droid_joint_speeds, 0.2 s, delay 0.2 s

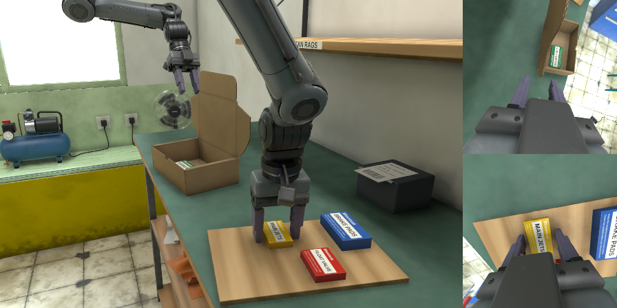R joints -13 49 -32 79 -35 -25 5, 223 -399 23, 5 10 -99, 91 -42 0, 62. L joints 10 36 -25 91 -80 -18 12, 353 173 210, -10 -57 -82, -99 5 9, 41. Torso joints 704. Base. Camera -169 -836 378, 53 79 -32, 83 -56 -1

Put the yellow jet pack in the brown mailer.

[0.03, -0.01, -0.01, -0.01, -0.04, -0.05, 0.02, 0.40, 0.00, 0.00, 0.00, 0.00, 0.00, 0.00, 0.00, 0.56, 0.000, 0.000, 0.000, 0.00]
